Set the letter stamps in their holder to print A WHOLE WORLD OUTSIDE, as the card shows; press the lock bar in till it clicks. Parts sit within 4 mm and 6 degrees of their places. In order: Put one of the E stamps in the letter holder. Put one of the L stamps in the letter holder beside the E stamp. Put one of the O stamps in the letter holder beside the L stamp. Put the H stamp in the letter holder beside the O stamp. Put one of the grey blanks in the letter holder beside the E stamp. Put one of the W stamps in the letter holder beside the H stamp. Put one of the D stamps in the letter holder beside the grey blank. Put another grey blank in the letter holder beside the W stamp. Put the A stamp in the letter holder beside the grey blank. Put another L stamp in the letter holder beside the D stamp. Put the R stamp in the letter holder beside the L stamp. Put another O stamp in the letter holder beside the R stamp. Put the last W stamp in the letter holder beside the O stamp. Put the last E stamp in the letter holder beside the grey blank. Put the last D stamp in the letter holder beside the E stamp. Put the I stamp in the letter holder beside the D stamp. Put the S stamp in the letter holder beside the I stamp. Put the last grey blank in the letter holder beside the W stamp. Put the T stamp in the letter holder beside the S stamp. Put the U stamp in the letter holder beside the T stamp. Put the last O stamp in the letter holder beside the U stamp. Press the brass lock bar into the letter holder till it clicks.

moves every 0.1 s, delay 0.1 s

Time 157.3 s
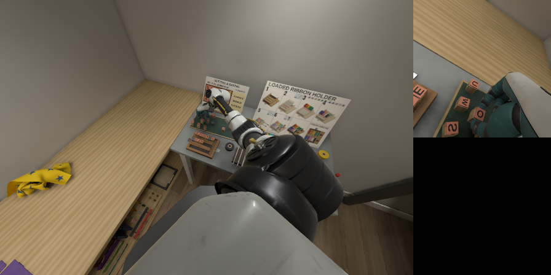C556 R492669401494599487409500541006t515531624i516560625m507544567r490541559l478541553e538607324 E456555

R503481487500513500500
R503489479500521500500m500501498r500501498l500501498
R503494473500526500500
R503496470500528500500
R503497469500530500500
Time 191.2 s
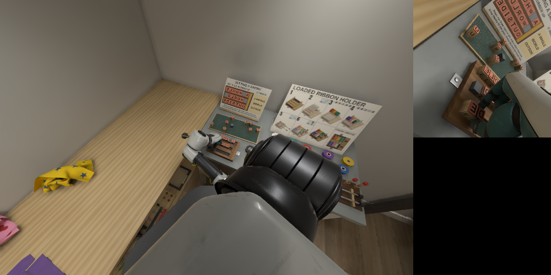C556 R510674352524596487546500589006t515531624i515561625m507545563r490543556l478542551e534632270 E456555

hold
hold
Rt502513496i502487496
Rt501504499i501496499
Rt500499500i500501500
Rt500497500i500503500
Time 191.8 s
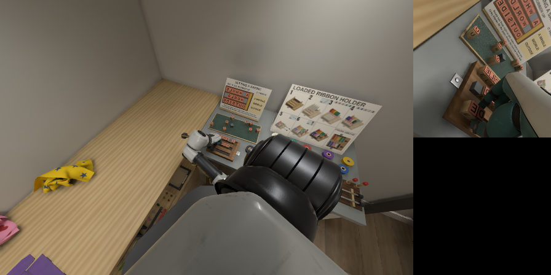C556 R510674352524596488546500589008t515531624i516561626m507545563r490543556l478542551e533632270 E456555

Rt500496500i499504500
hold
Rt500499500i499503500m500500502r500499502l500499501
Ri500502500m500500504l501498503
Rm500499504r500498506l501498506
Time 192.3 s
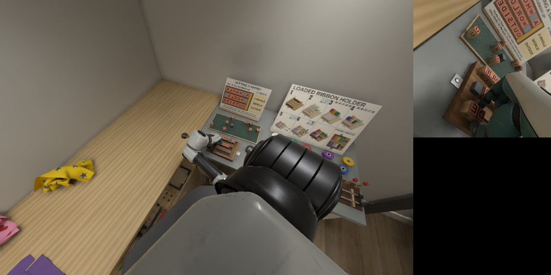C556 R510675352524596488546500589014t515527624i515566626m507544564r490542557l478541552e533632270 E456555

Rm499499507r500499504l500500504
R499496500l500500503
R500487500m500500505r500500502l500500502
R502478504500502500500m500500502r500499503l501499502
R512479522501507502500m500500502l501499502
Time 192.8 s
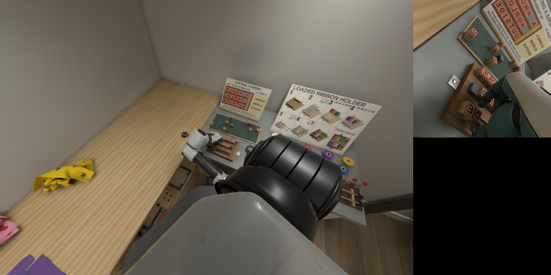C556 R510671352524596487547500588013t515527624i515568626m506543572r490541563l478540558e534632271 E456555

R524485543502512505500r500500502
R531491554504516506500m500501502r500500502
R532495556504517506500
R532496555505517505500
R531496554506516505500
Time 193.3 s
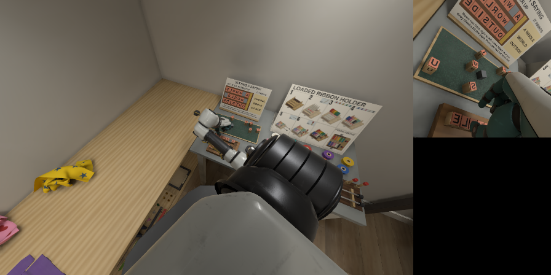C556 R524666376512598488567501574014t515527624i515568626m506544574r490540566l479539559e544626293 E456555

R531497554507516505500
R531499554506516504500
R529501550506515503500
R526503546506514503500
R518506532505510502500
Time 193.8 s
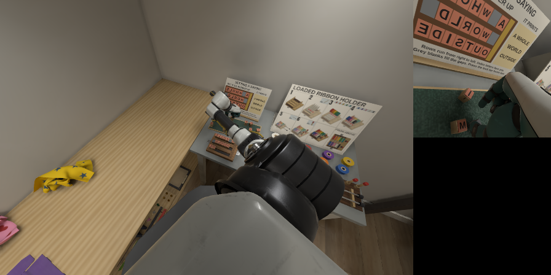C556 R540667404502600496586501552014t515527624i515568626m506544574r490540566l479539559e544615314 E456555

R510509517504505501500
R503507506502502500500
hold
hold
hold
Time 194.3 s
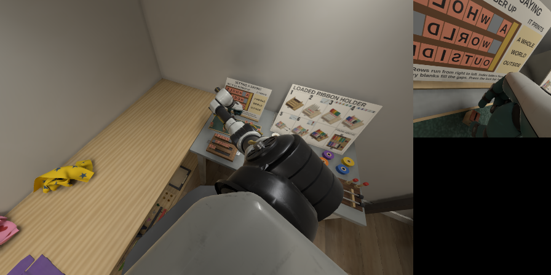C556 R544670412500600499589501545014t515527624i515568626m506544574r490540566l479539559e537610321 E456555

R500504498
R500510497501499499500
R500511497
R500508498
hold
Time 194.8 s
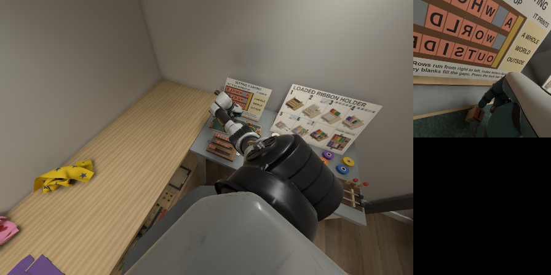C556 R544674411501600500589499546014t515527624i515568626m506544574r490540566l479539559e535611320 E456555

R499500498
hold
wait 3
R500497498
R501497498
hold
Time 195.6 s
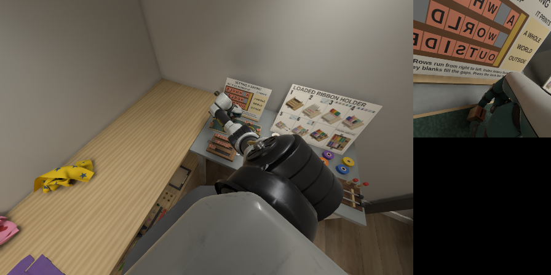C556 R544675411501600500589499546014t515527624i515568626m506544574r490540566l479539559e535611320 E456555

hold
hold
Rt500504500i500493499
hold
Ri501494500
Rt500499500i500499500
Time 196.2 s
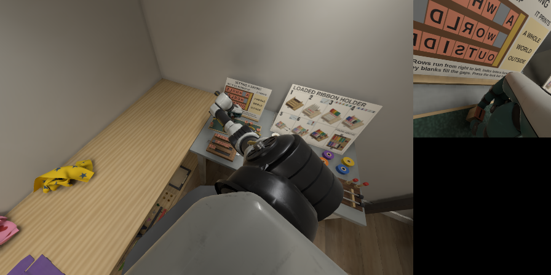C556 R544675411501600500589499546009t515530624i515563625m506544574r490540566l479539559e535611320 E456555

Rt501506498i501494498m500500499r500500499
Rt501512497i502488496m500500497r500500497l500500498
Rt501517495i502485495l501500497
Rm500500497r500500497
Rt502516495i503485495m500500497r500500497l501501497
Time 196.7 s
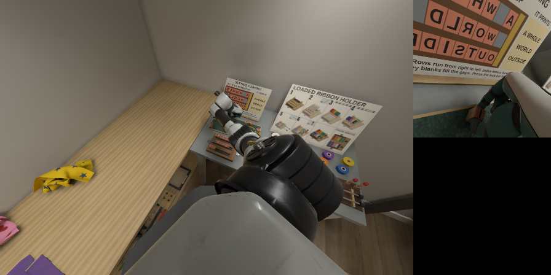C556 R544675411501600500589499546007t515531624i516561625m506544572r490540564l479539557e535611320 E456555

Rm500500497r500500497
Rm500500497r500500497l500500498
Rm500500497r500501497l500500498
R500491499
R500480498i501484494m500500497r500501498l500501498
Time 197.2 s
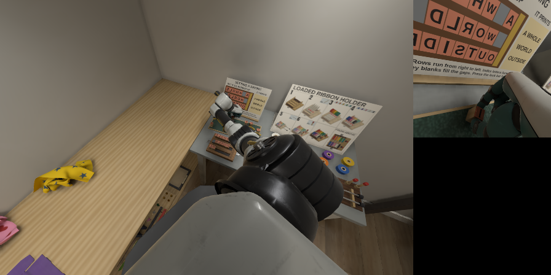C556 R544675411501600500589499546006t515531624i517561625m507544567r490540559l479540554e535611320 E456555

R499472495
R496471490500498500500m500500497r500501498
R491477480500494500500
R485486467499490500500m500501498l500501499
R480493455499487500500r499501499
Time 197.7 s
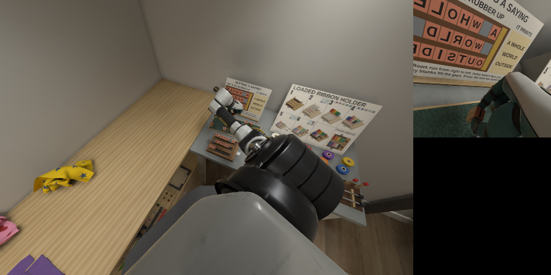C556 R541663405501600501586499551006t515531624i515561625m507544563r490541557l479541552e545612316 E456555

R476496446499484500500
R474498441499483501500
R472499438499482501500
R472500439499482500500
R471501438499481500500
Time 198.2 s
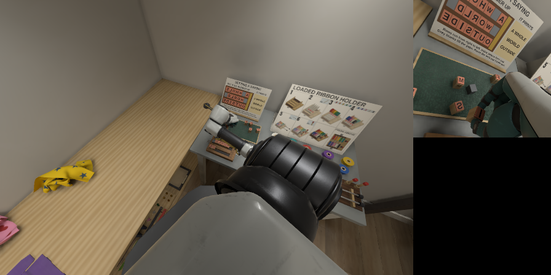C556 R528662377501600500567499574007t515531624i515561625m507545562r490542556l478542551e560619297 E456555

R472503440499482501500
R473508443500483501500
R478514453500486500500
R488519476
R495520493499497500500
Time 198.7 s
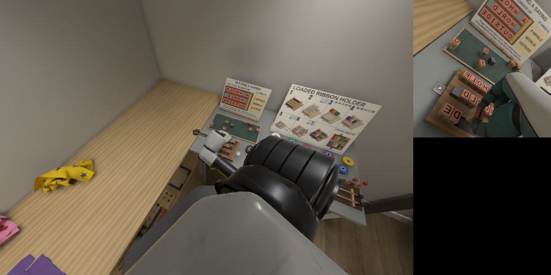C556 R516666349501600501544499590007t515531624i515561625m507545562r490542556l478542551e557627267 E456555

R499513501
R499504501
hold
hold
hold
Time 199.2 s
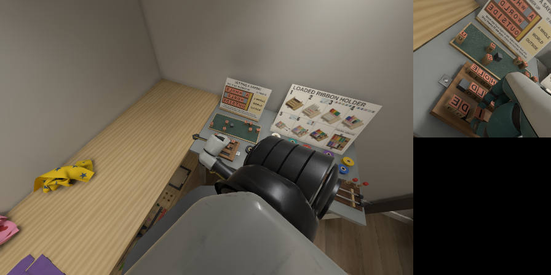C556 R516671349501600500542500591007t515531624i515561625m507545562r490542556l478542551e555628263 E456555

hold
R498499501
hold
R498499501
hold
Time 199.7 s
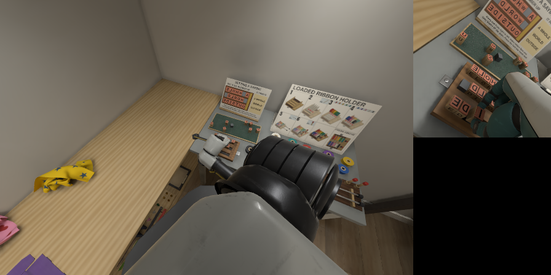C556 R515671349501600500542500591007t515531624i515561625m507545562r490542556l478542551e555628264 E456555

hold
R498500500501501500500
R498502500501502500500
R498503500
R498505500
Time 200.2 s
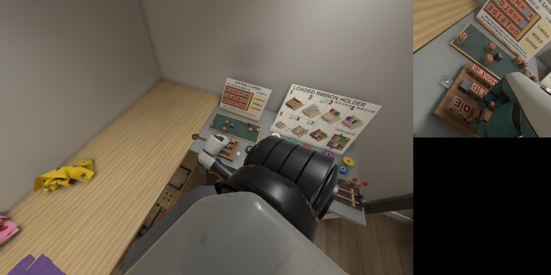C556 R515672349500600500544499590007t515531624i515561625m507545562r490542556l478542551e554628263 E456555

R498505500
R498504500
R497502501
R496500501
hold
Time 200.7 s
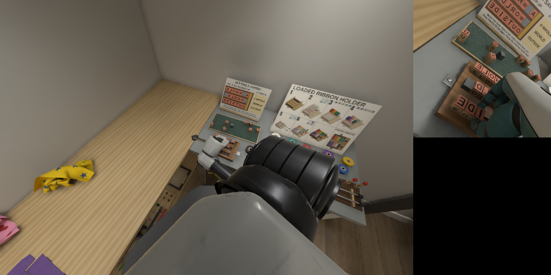C556 R514674350500600501544499590007t515531624i516561625m507545562r490542556l478542551e553629263 E456555

hold
hold
Rt501508498i501492498
Rt499500500i500499500
Rt500498500i500502500
Rt500497500i500503500
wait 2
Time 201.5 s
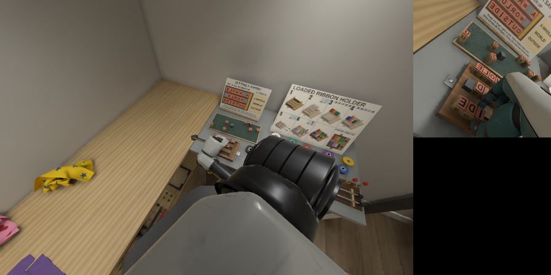C556 R514674350500600501544499590011t515529624i515563625m507545562r490542556l478542551e552629263 E456555

Ri500502500m500499504r500500503l500500502
Rr500499504l500499503
Rm500499508r500498508l501497504
Rt500499500m500500505r500499506l501498505
R499493500m499500504l500500503
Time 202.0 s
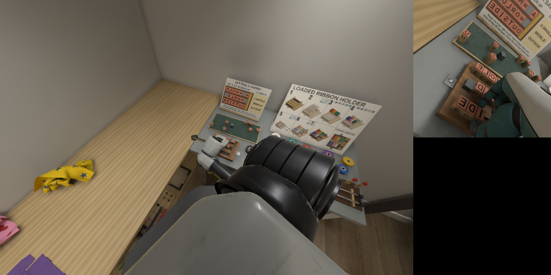C556 R514674350500600501544499590012t515528624i515566625m507544569r490540562l478539555e552629263 E456555

R499482500m499500502r500500502l500500503
R503478511499496500500m500500502r500500502
R510481529499489500500i499500500m500500502
R517488545500483500500m500500502l501500501
R520494553500481500500m500500502
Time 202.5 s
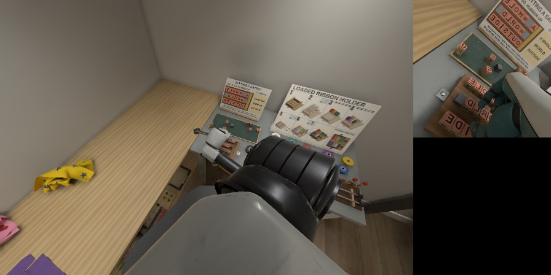C556 R517667358500600500534500594013t515527624i515566625m506544572r490540566l478539559e560626272 E456555

R520498556500480500500
R520500555500479500500
R516503545501483500500
R511508530501488500500
R506510516501493500500
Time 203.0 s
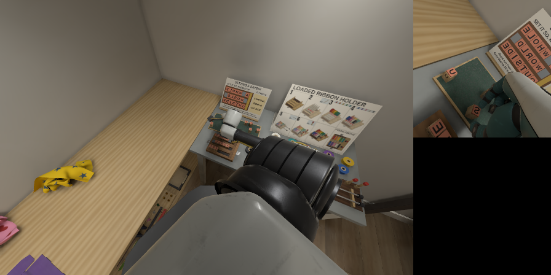C556 R527668384501600500501500600013t515527624i515567625m506544574r490540566l479539559e578607297 E456555

R502505506
hold
hold
hold
hold
hold
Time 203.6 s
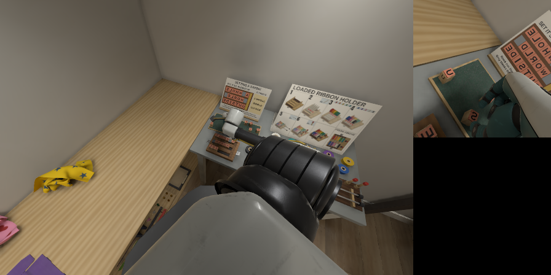C556 R528670387500600500497500600013t515527624i515567625m506544574r490540566l479539559e577607298 E456555

R499500499
hold
hold
hold
R500504500
R500510499
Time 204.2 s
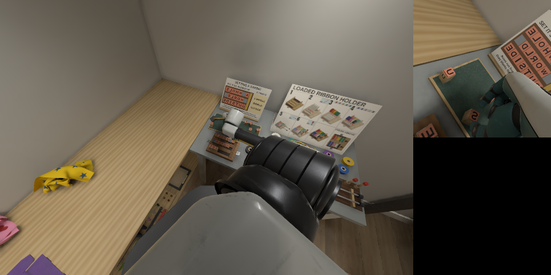C556 R528670387500600501497500600013t515527624i515567625m506544574r490540566l479539559e577607298 E456555

R499511499
R498508500500500501500
R499504500
hold
hold
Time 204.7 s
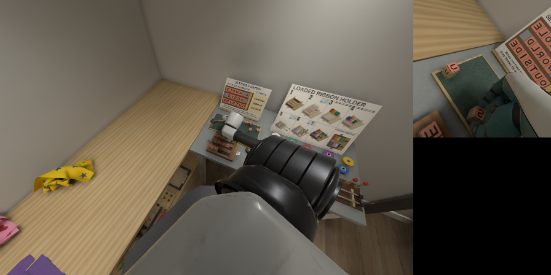C556 R528675387499600500497500600013t515527624i515567625m506544574r490540566l479539559e574610296 E456555

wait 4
R499498500
hold
hold
hold
R499498499t500503501i501495500
hold
Rt500504500i500494500
Rt500506500i500495500
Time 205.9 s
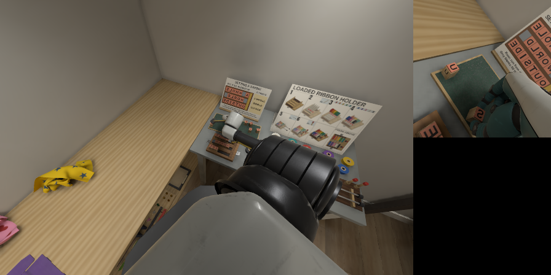C556 R528675387500600500497500600010t515529625i516563626m506544574r490540566l479539559e574610296 E456555

Rt500504499i500496499
Rt501510497i502490496m500500498r500500498l500500499
Rt502516495i503484494m500500497r500500497l500500497
Rt502518494i503483494m500500497l501500497
Rm500500497r500500497
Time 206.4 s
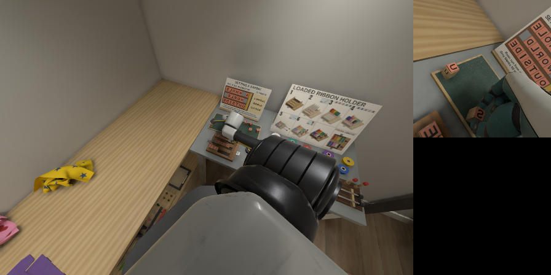C556 R528675387500600500497500600006t515531624i516561625m506544572r490540564l479539557e574610296 E456555

Rm500500497r500500497l501501498
R499498500m500500497l500500498
Rm500500497r500500497l500500498
R500492500m500500497l500500498
R500481499
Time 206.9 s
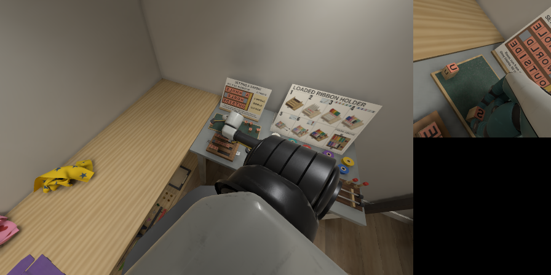C556 R528675387499600500497500600006t515532624i516561625m507544567r490540560l479539554e574610296 E456555

R494473498500497499500m500500497r500501497l500501498
R486471497500492499500
R475477492500481500500
R465486485499466500500m500501498r500501499l500501499
R465493480499456500500
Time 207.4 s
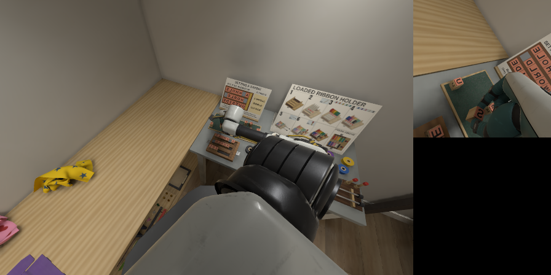C556 R523664386500600501483499599006t515532624i516561625m507544564r490541557l478540552e580602301 E456555

R474496478500454501500
R483498478500455501500r500501499l500501500
R490498479500459501500
R494498480500462500500
R497499480499463500500
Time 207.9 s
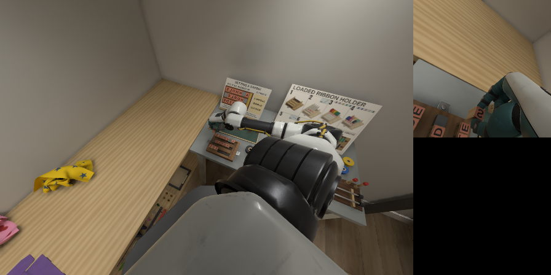C556 R511662374500600500415500552007t515532624i516561625m507545563r490543556l478542551e586590307 E456555

R499499480499464500500
R501499480499464501500
R503499479499463501500
R505499476499458500500
R507499473500454500500
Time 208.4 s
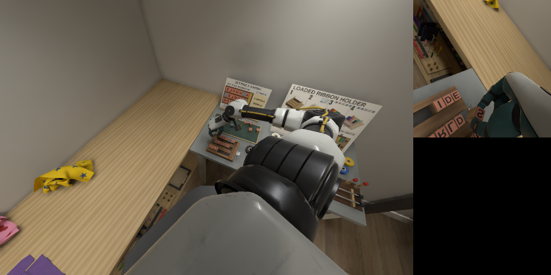C556 R512662363500600500401500487007t515532624i516561625m507545563r490543556l478542551e585582314 E456555

R509500472499451500500
R511502472499452500500
R512505473499454500500
R512509476499459499500
R507516485499475499500
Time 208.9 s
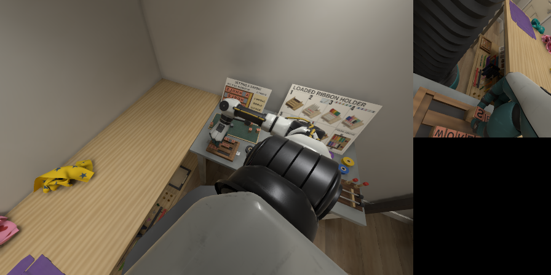C556 R517664349499600500444500417007t515532624i516561625m507545562r490543556l478542551e578595313 E456555

R502520494
R500513498
hold
R500499500
hold
R499499499
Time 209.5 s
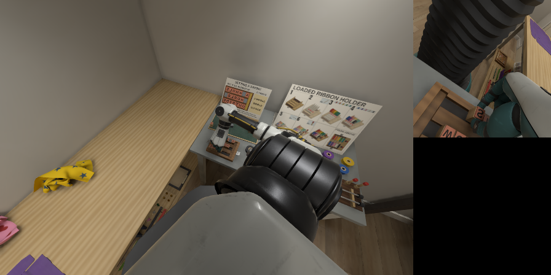C556 R519671347500600499457500410007t515532624i516561625m507545562r490543556l478542551e571604309 E456555

R498500500500501500500
R497501500500502500500
R498503500
R499505500
R499505500
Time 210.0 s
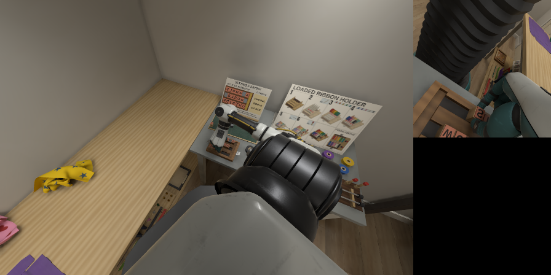C556 R518672347500600499455499411007t515532624i516561625m507545562r490543556l478542551e571605308 E456555

R498504500
R497501500
R497499501
hold
R499499500
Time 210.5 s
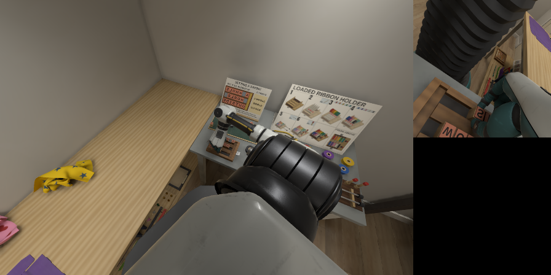C556 R517674347500600499455499411006t515532624i516561625m507545562r490543556l478542551e568608308 E456555

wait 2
Rt501511497i502487496
Rt500503499i500496499
Rt500499500i500501500
Rt500497500i500503500
Rt500496500i500504500
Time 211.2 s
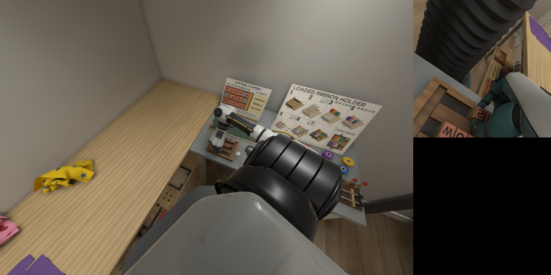C556 R517674347500600499455500411008t515531624i515562626m507545562r490543556l478542551e568608308 E456555

hold
R499498499t500499500m500500502r500499502l500499501
Rm500499507r500499504l501498503
Rm500498507l501498506
Rm500499506r500499506l500499504
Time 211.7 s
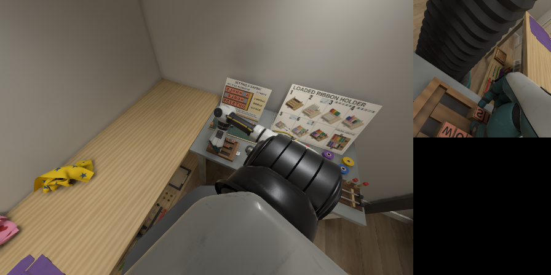C556 R517674347500600499455500411013t515527624i516566626m507544567r490542559l478540553e568608308 E456555

R499496500t500499500m499501503l500500502
R499486501501501500500m500500502r500499505l500500502
R498478505502506501500m500500502r500500502
R494481520503523504500m500500503r500500502
R491488534505538507500l500500501
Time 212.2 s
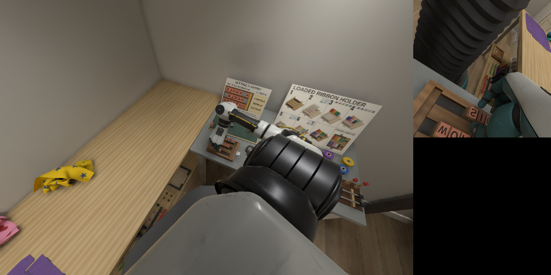C556 R517668349499600502449501414014t515527624i516567626m507544572r490540565l478540558e572603310 E456555

R492493541506546507500
R495496540506547505500m500500501l501500501
R498497536506546503500
R501497533506544501500
R503498528504540501500l500499501
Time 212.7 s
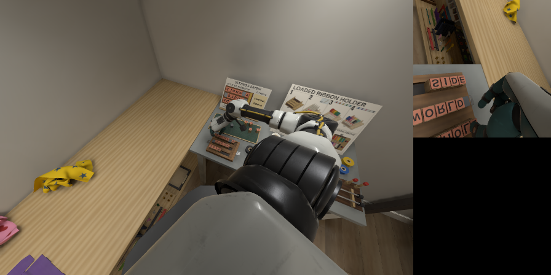C556 R514666370498599514402501479014t515527624i516567626m506544574r490540566l479540559e583587313 E456555

R505499525503538501500
R507499523502537501500
R509498522501536500500
R513499521500537500500
R517500521499539501500
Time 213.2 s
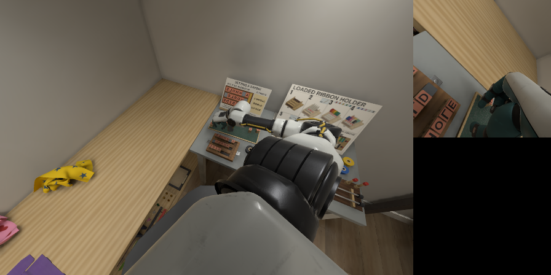C556 R518666382507599515408500539014t515527624i516567626m506544574r490540566l479539560e585589309 E456555

R522501520498542502500
R527501520498544504500
R532501518498545506500
R536502516498546507500
R532506512498539506500
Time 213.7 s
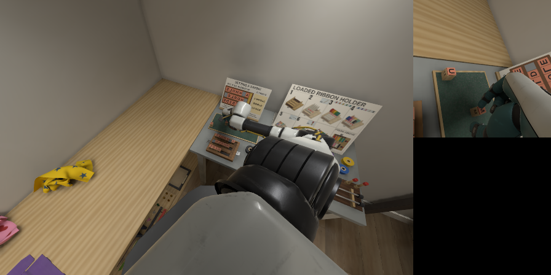C556 R533666393506600502468500595014t515527624i516567626m506544574r490540566l479539560e583596305 E456555

R524510507499527505500
R514508503500515503500
hold
hold
R500507499500502499500
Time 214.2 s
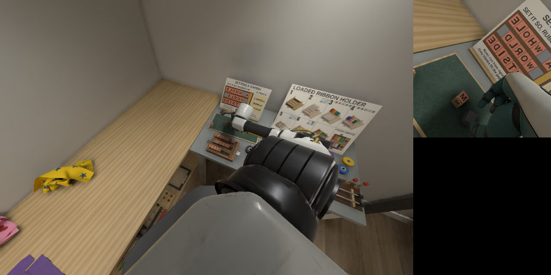C556 R541670396499600500501500600014t515527624i516567626m506544574r490540566l479539560e581598304 E456555

R500515499
R500516499500502499500
R499511499
R499505499
hold
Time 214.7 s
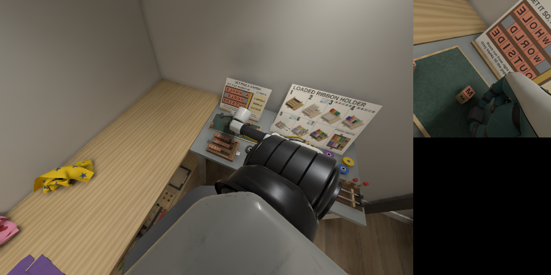C556 R542677396500600500504500600014t515527624i516567626m506544574r490540566l479539560e577605302 E456555

hold
Rt500505500i500494500
hold
Ri500493499
Rt501500500i500497499
Rt501506498i501492497m500500499r500500499l500500499
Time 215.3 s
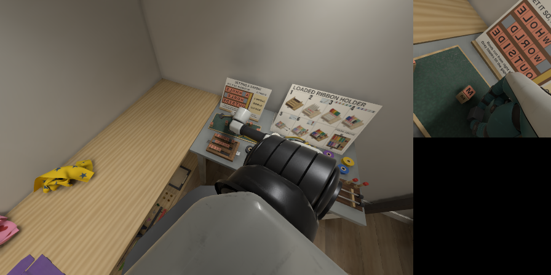C556 R542676396501600500504500600008t515530625i515562626m506544574r490540566l479539560e576606301 E456555

Rt501514496i502486496m500500497r500500497l501500497
Rt501518494i503484494
Rm500500497r500500497l501501497
Rt502517495i503484494m500500497r500500497l501500497
Rm500500497l500500498
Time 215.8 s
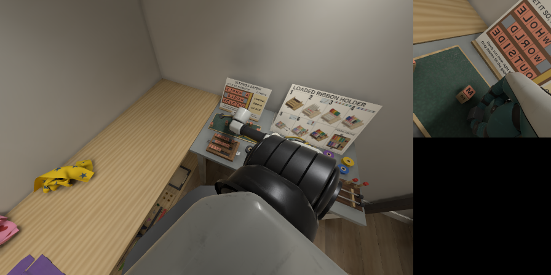C556 R542677396501600500504500600006t515531624i516560625m506544571r490540563l479539557e576606301 E456555

R499496500m500500497r500500497l500500498
R499486500
R499476498m500500497r500500497l500501498
R498471488500503500500
R496473475500506500500m500500497r499501498l500501498
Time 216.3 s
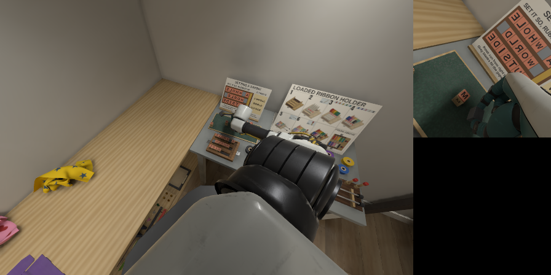C556 R542670395501600500505500600006t515531624i516560625m507544567r491540559l479540553e580601303 E456555

R494482456500511500500
R491491441500515500500m500501497l500501499
R490497434499517500500r500501499l500501499
R491500434499518500500
R491505439499517499500
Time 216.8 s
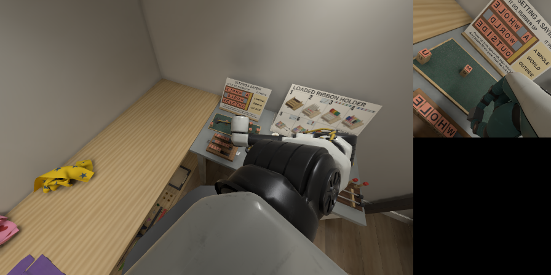C556 R538664368500600501528499596007t515531624i516560625m507545563r490541557l478541551e592589299 E456555

R492510449499514499500r500502499
R494518469499508500500
R497522489
R499515500
R499505501
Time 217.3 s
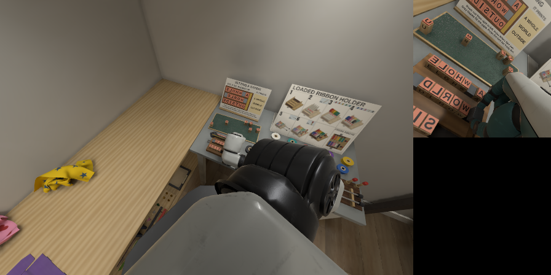C556 R536672351501600500544500590007t515531624i516560625m507545563r490543556l478542551e584610275 E456555

hold
hold
R498499499
hold
R499500500500502500500
